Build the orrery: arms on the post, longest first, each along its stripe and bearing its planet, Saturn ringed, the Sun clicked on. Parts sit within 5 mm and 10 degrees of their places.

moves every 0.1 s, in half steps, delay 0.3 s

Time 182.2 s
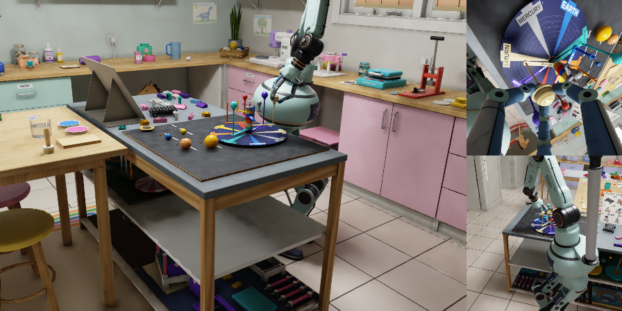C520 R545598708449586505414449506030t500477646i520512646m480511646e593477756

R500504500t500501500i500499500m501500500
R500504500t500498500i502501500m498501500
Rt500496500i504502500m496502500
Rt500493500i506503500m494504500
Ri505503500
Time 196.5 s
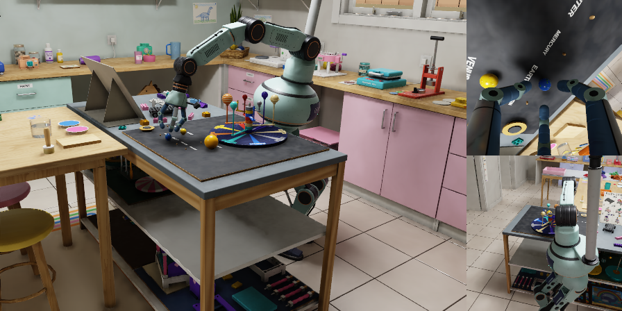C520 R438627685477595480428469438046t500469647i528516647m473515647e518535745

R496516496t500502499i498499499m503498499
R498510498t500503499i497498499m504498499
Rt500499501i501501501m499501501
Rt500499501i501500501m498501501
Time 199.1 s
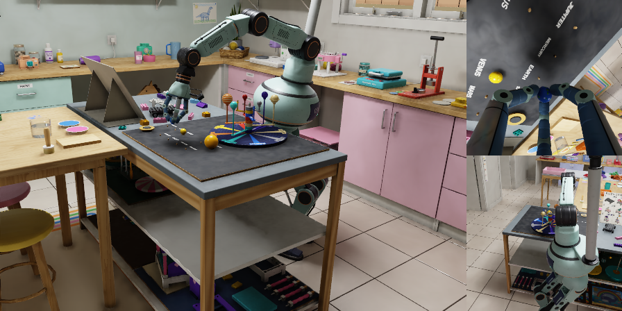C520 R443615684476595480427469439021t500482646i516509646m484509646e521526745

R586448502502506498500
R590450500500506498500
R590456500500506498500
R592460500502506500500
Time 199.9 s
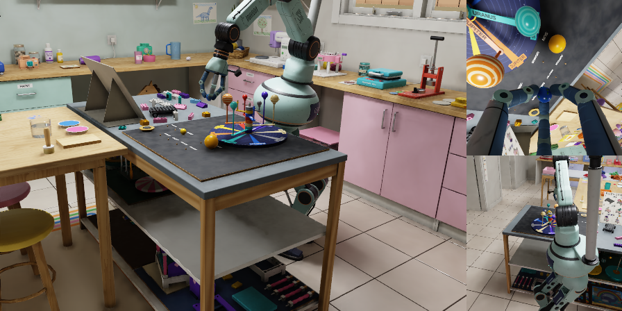C520 R480592684474595482423468445021t500482646i516509646m484509646e549492748

R598488500502504498500
R598496500502506498500
R590510500500506500500
R574522502500504500500
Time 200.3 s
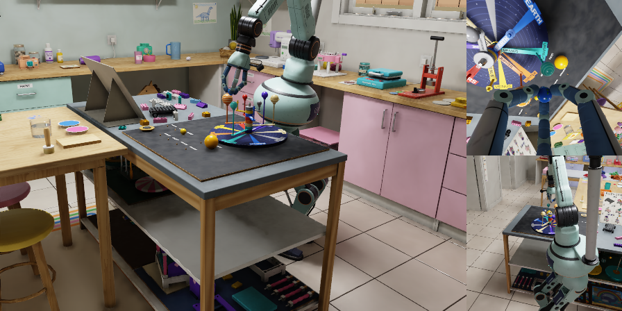C520 R505587685474595483421469448021t500482646i516509646m484509646e567481753

R552532501
R528534501
R512526500
R504516500
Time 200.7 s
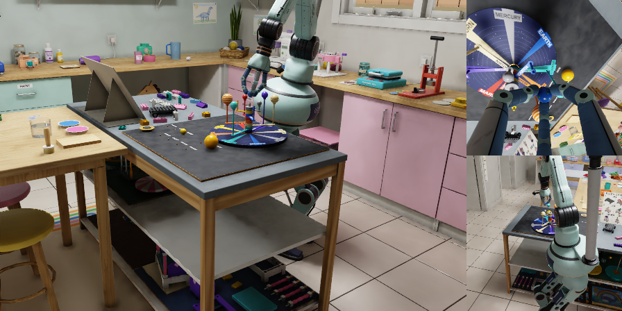C520 R521591685473595484419469450021t500482646i516509646m484509646e575479753

hold
hold
hold
hold
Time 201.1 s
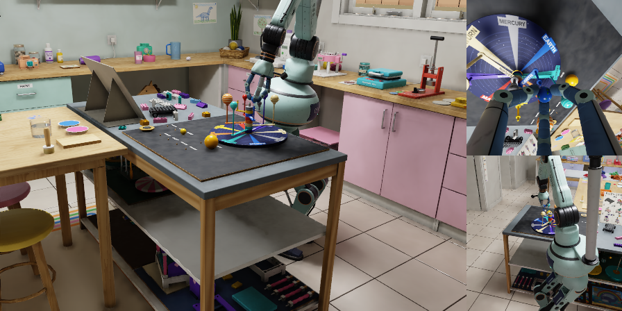C520 R523595685473595484419469450021t500482646i516509646m484509646e575480752

R500500500
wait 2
R500510500
R500518500498502498500
R500518500
R500514502500500500500
R500512502i493494496
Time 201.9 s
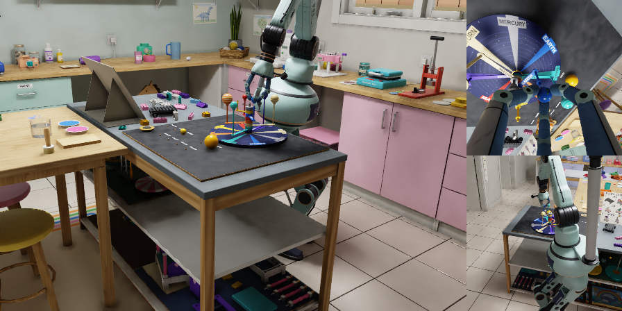C520 R522595685473595484419469450021t500482646i516509646m484509646e575480751

R500510500
hold
hold
hold
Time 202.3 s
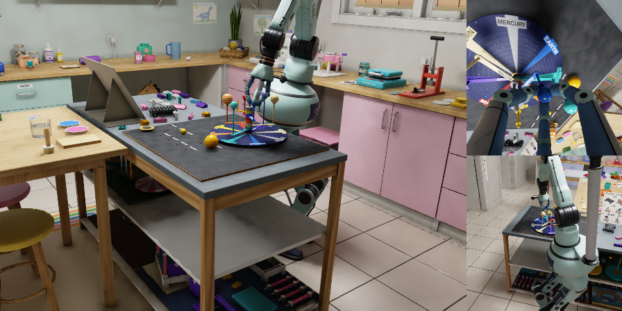C520 R522599685474595484418469451021t500482646i516509646m484509646e574482750

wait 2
R500502500t500504499i496497499m505497498
R500504500t500501500i499500500m501500500
Rt500498500i502501500m498501500
Rt500496500i503502500m496502500
Rt500494499i505503499m495503499
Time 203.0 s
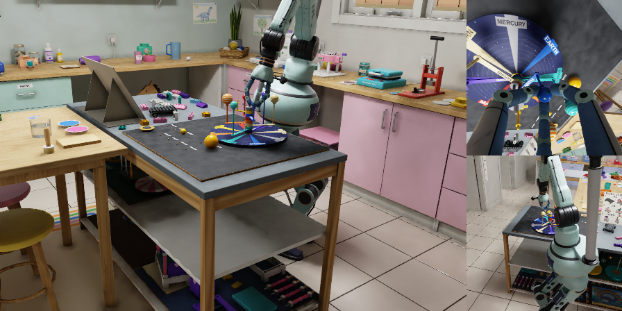C520 R522599685474595484418469451021t500482646i517509646m484509646e574482749

Rt500495500i504502500m495503500
Ri502501500m497502500
hold
R502498500i500501500
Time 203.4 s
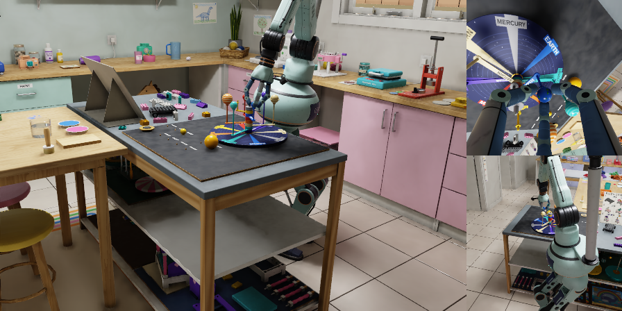C520 R522600685474595484418469451028t500478647i520511646m481511646e574482749

R506484502
R508464506
R500444510500500498500
R486434514
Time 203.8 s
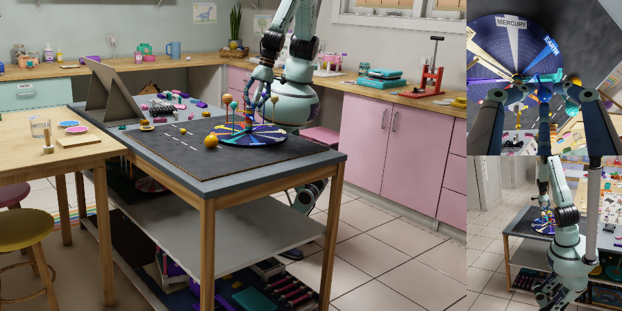C520 R523599685474595484418469451034t500475647i522512646m478513646e574482749

R452440519504502494500
R419454522506502490500
R399474524506502488500
R395492523506502488500
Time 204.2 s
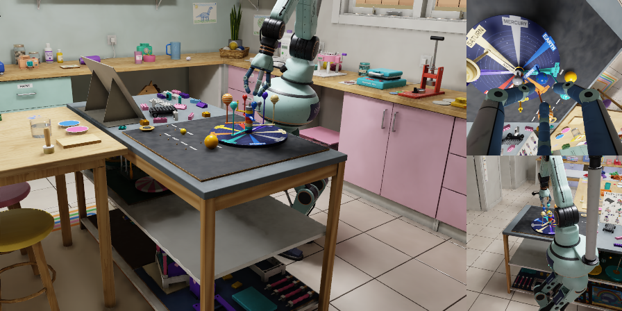C520 R521587688475595484418470451034t500475647i522513646m478513646e576477756

R391504523508502490500
R393514523508502490500
R395526521506502490500
R397532522506502490500
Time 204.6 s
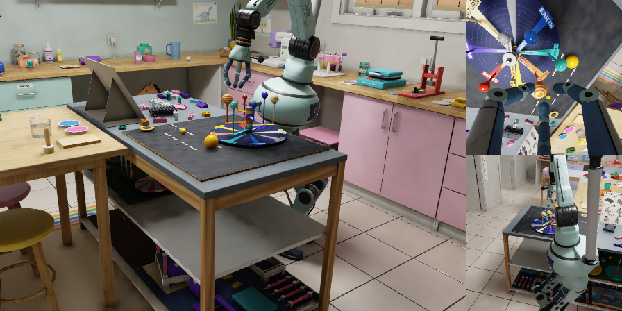C520 R500582693483598489415480451034t500475647i522513646m478513646e565479756

R401542522506502490500
R405550520506502492500
R412558518504502492500
R418566516504500492500
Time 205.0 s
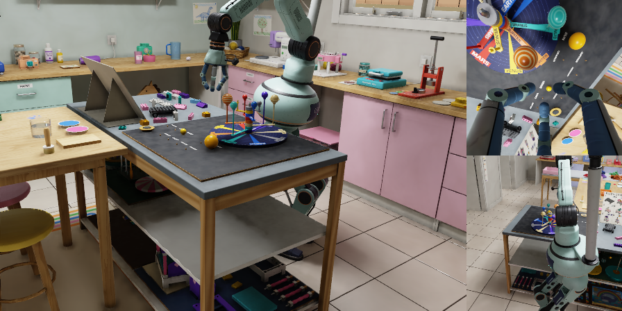C520 R478588698492599494413490451034t500475647i522513646m478513646e547490753

R426578514504500494500
R438586512504502496500
R456586509502502498500
R470580507
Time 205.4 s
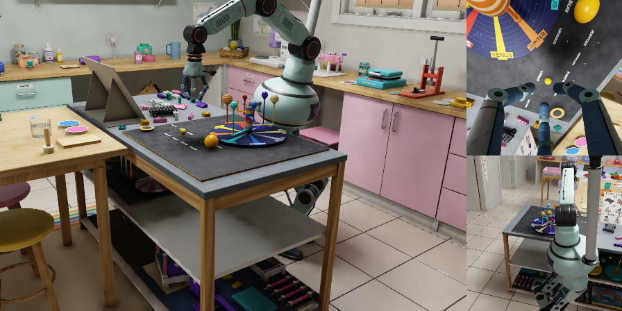C520 R459602702499600498413498451034t500475647i522513646m478513646e529507750

R482566504
R492550502
R498530500
R500516500
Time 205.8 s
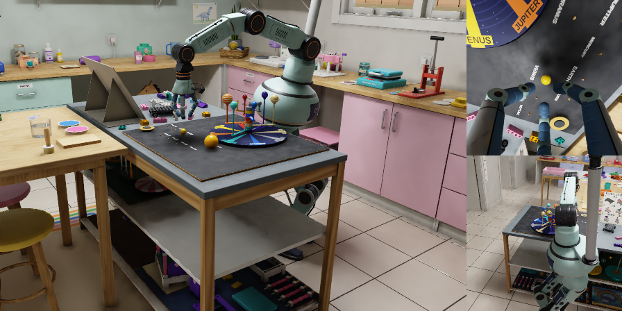C520 R450620704501600500412501452034t500475647i522513646m478513646e518526749

R500506500
hold
hold
hold
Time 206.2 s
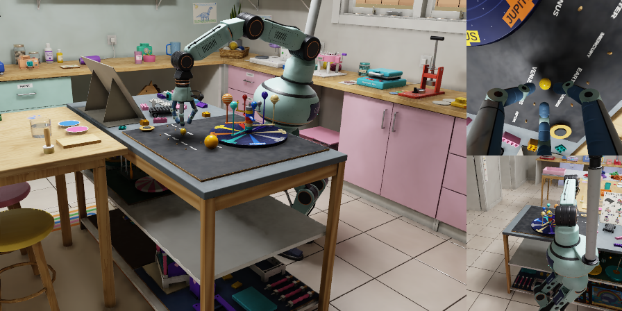C520 R449626704500600500412500452034t500475647i522513646m478513646e517531748

hold
R500510498
R500520498
R500528498
R500530498
R500528498
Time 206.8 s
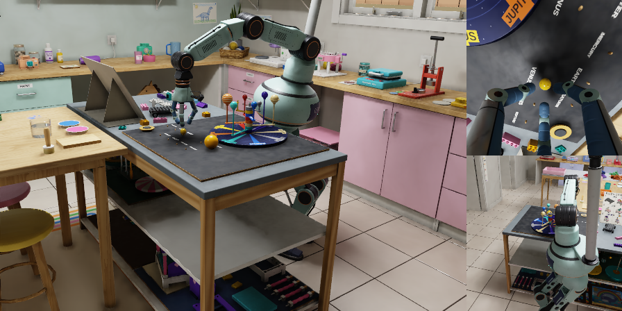C520 R449626704500600500412500452034t500475647i522513646m478513646e517531748

R500522500
R500516500
R500508500
hold
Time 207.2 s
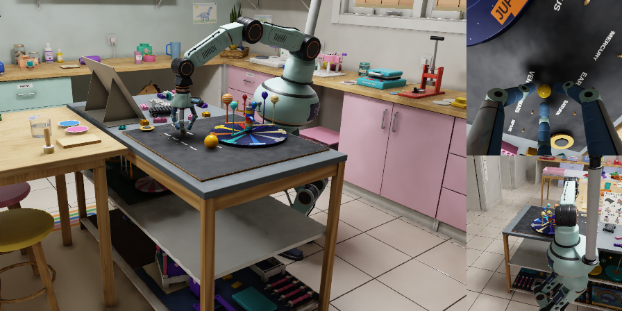C520 R449632703500600500412500452034t500475647i522513646m478513646e516535748

hold
R500500500
hold
hold
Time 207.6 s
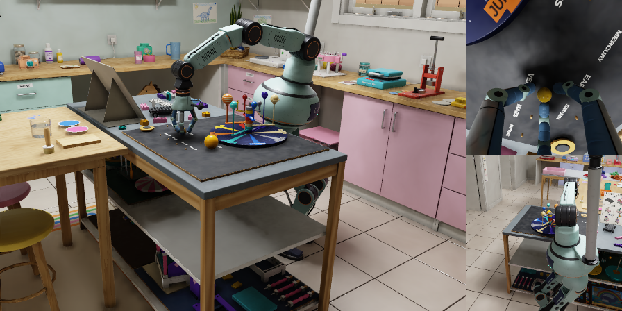C520 R449635703500600500412500452034t500475647i522513646m478513646e515537747

Rt500505500i497498500m504498500
hold
Rt500505500i497498500m504498500
Rt500505500i496498500m504497500
Rt500505500i496498500m504497500
Rt500505500i496498500m504497500
Rt500500499i499499500m500500499
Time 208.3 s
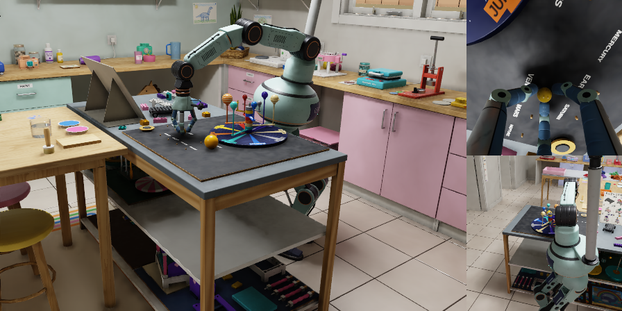C520 R449635703500600500412500452027t500480647i519511646m482511646e515537747

Rt500504498i496497498m504497498
R498502500t500507497i492495496m509495496
Rt500509496i491494495m510494495
R500494500
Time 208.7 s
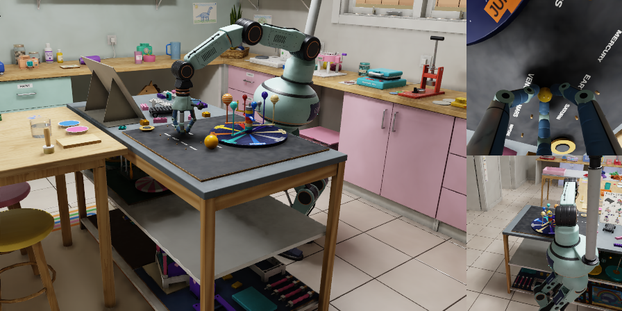C520 R450634703500600500412500452022t500482647i517510647m483510647e515537747

R500482500i491496496
R502466500
R508450502
R522432503
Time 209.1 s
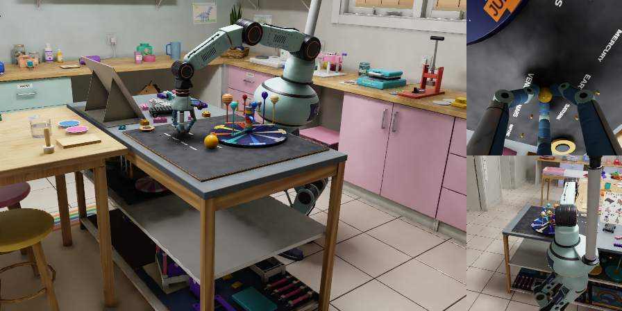C520 R449634703500600500412500452019t500483646i516509646m485509646e515536748

R540416505
R556412505
R568416506
R578422508
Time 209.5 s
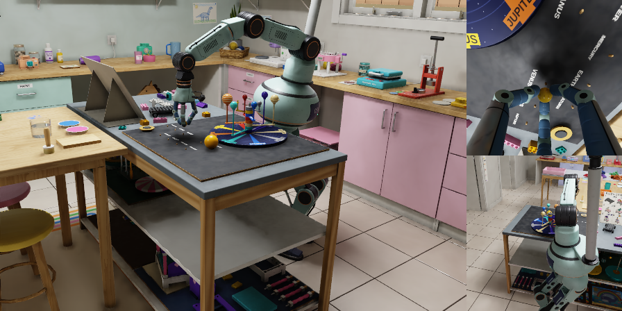C520 R452624704500600500412500452019t500484646i516510646m485509646e518527748

R582428508
R586434510
R592438510502498498500
R596446508
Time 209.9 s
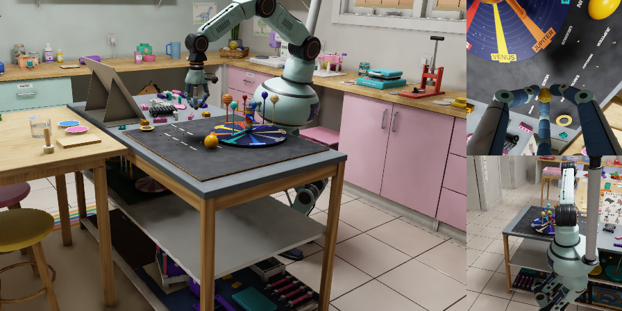C520 R468604705499600499412499452019t500484646i516510646m485509646e534501751

R598456510
R596470510
R592490510500500498500
R572512508
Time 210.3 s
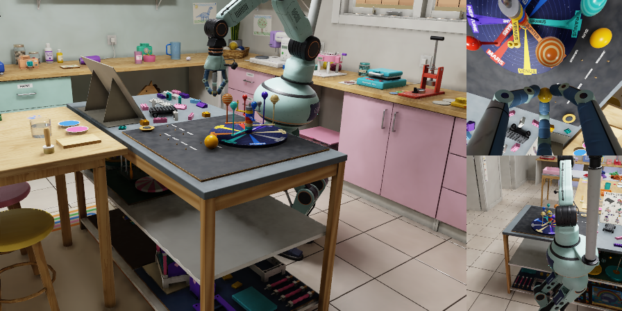C520 R485592707499600500413499451019t500484646i516510646m485509646e546489755

R544530503
R520532500
R506522500
R502512500
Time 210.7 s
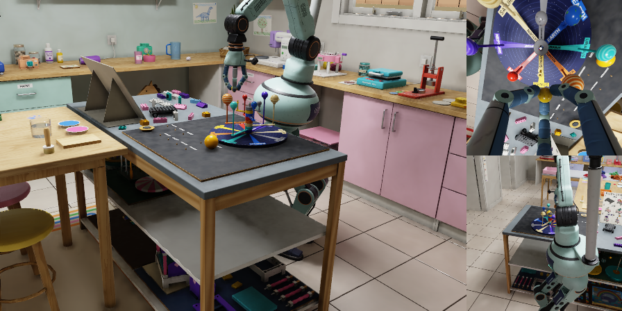C520 R504590710500600500413499451019t500484646i516510646m485509646e559480758

R500504500
hold
hold
hold
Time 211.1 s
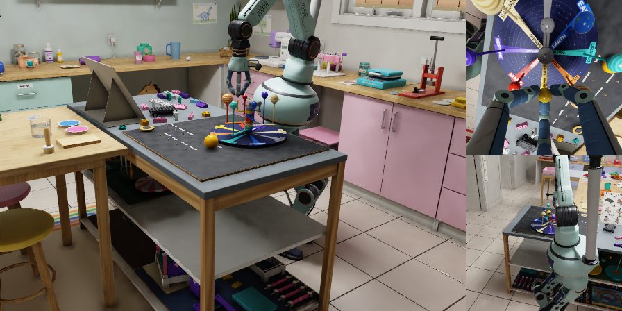C520 R507595710500600500413500451019t500484646i516510646m485509646e559481757

hold
R500508502
R500516504
R500518502t500507497i491495495m508493496
R500514500
R500512500
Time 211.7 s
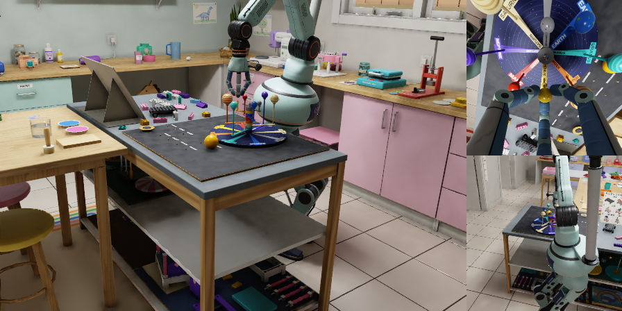C520 R507595710500600500413500451019t500484646i516510646m485509646e558481757

R500508500
R500504500
R500502500
hold
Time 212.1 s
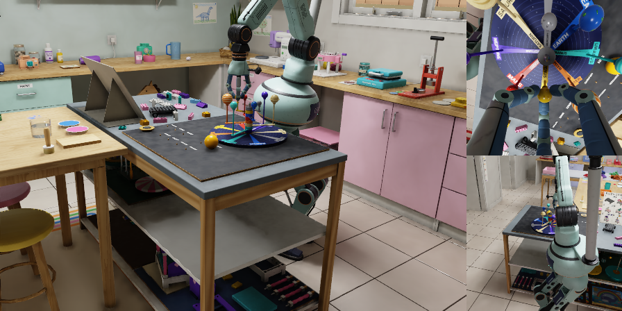C520 R506599710500600500413500452019t500483646i515510646m484509646e557482755

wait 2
R500502500t500504499i496497498m505497498
R500506500t500501500i499500500m501500500
Rt500498500i502501500m498501500
Rt500496500i503502500m496502500
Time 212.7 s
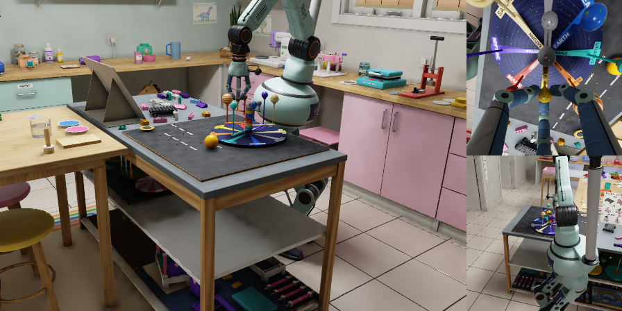C520 R507599710500600500413500451019t500483646i515510646m484509646e557483755

Rt500493500i505503500m495502500
Rt500494500i505503501m496502500
Ri502501501m498502500
hold
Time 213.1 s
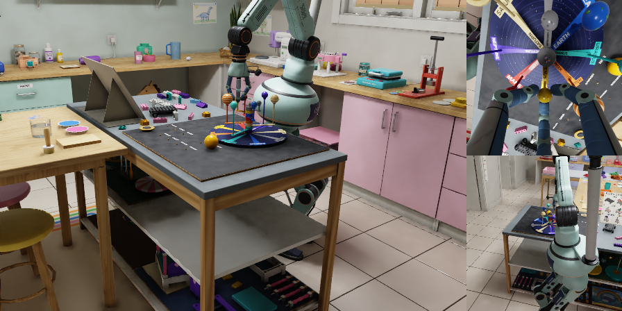C520 R506600710500600500413500451024t500481647i517511646m482510647e557483755

R500498500t500495500i505502500m495503500
R500482500t500483500i515508500m485509500
R498464500t500474500i523513500m477513500
R488448500500498502500
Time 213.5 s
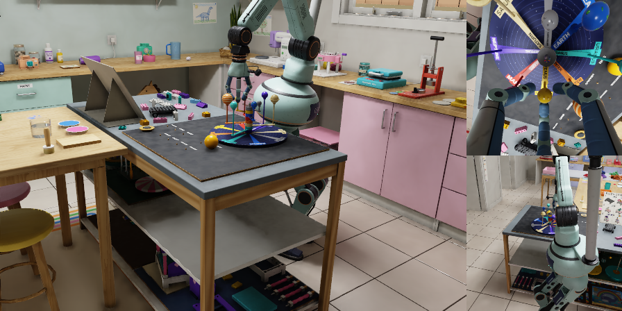C520 R507600710500600500413500451033t500475647i521513647m479512647e557483755

R474442501502498506500
R446454503502494512500
R418472502504490516500
R402492502506490518500
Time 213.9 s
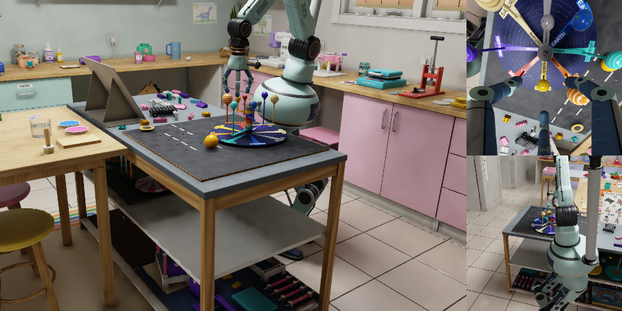C520 R505591710499600500413499451081t500450647i542524647m458524647e559481757

R398508504506490520500
R402518504506488520500
R400522504506488520500
R402526502506490520500
